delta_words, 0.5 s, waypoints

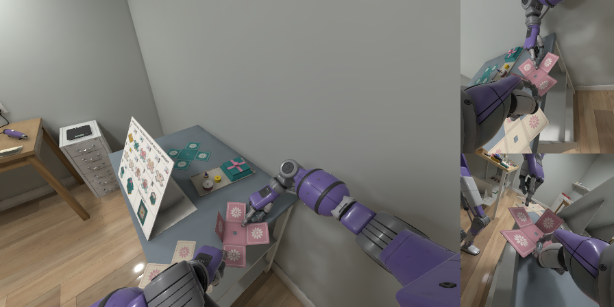R 105 573 361, -7 99 -9, -95 -9 -28, 0, tips 33 78 95, 29 110 121, 6 40 64, -10 37 58. L -45 519 151, -2 100 -9, -25 -10 -96, 0, tips 33 -78 94, 28 -110 121, 5 -41 64, -10 -38 58. Base. Camera 575, 0 60 80, 100 0 0

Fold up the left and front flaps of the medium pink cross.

R right 2 down 4 near 1 tipright 1 open 1t500500500i499493502m500500500r500500501 L right 47 down 26 near 31 ccw 2 open 1t500499500m500500500r500500500 B500500500
